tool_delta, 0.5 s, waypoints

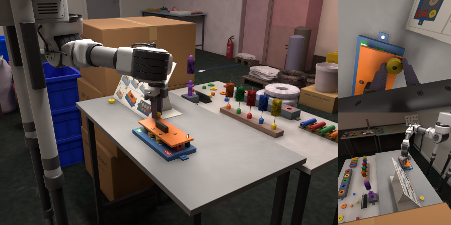R -49 478 1156, 0 100 0, 45 0 89, 32. Base. Camera 550, 0 38 93, 100 0 0

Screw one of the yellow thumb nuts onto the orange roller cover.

R500501501500500622468 B500500500
